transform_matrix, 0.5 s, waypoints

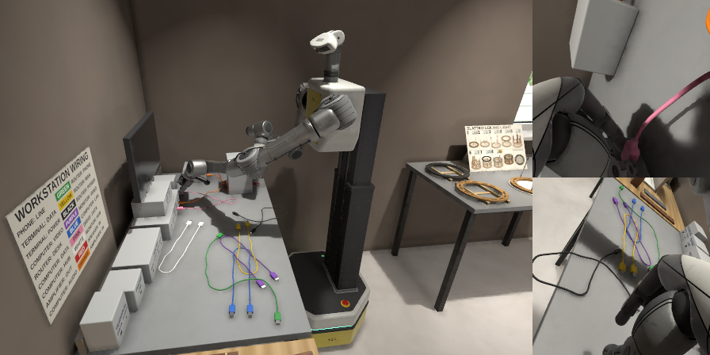R 343 -103 143, 9 -2 -100, 26 97 0, 12, tips 15 31 134, 16 71 135, 7 46 80, -11 43 71. L 755 -150 39, 58 0 -82, -1 100 0, 4, tips 16 -37 133, 17 -65 135, 7 -49 67, -12 -47 60. Base. Camera 511 1298 776, -13 -90 -42, -99 14 1
right matrix: -0.962 0.261 0.086 0.343 0.260 0.965 -0.022 -0.103 -0.089 0.001 -0.996 0.143; gripper: 0.012; thumb: 0.015 0.031 0.134; index: 0.016 0.071 0.135; middle: 0.007 0.046 0.080; ring: -0.011 0.043 0.071
left matrix: -0.817 -0.007 0.577 0.755 -0.007 1.000 0.003 -0.150 -0.577 -0.002 -0.817 0.039; gripper: 0.004; thumb: 0.016 -0.037 0.133; index: 0.017 -0.065 0.135; middle: 0.007 -0.049 0.067; ring: -0.012 -0.047 0.060
base: 0.000 0.000 0.000

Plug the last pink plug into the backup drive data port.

right matrix: -0.962 0.261 0.084 0.345 0.260 0.965 -0.022 -0.103 -0.087 0.001 -0.996 0.142; thumb: 0.015 0.030 0.134; index: 0.017 0.071 0.135; middle: 0.007 0.047 0.079
left matrix: -0.812 -0.007 0.583 0.759 -0.006 1.000 0.005 -0.149 -0.583 0.000 -0.812 0.037; gripper: 0.000; thumb: 0.020 -0.072 0.117; index: 0.024 -0.029 0.116; ring: -0.012 -0.046 0.061
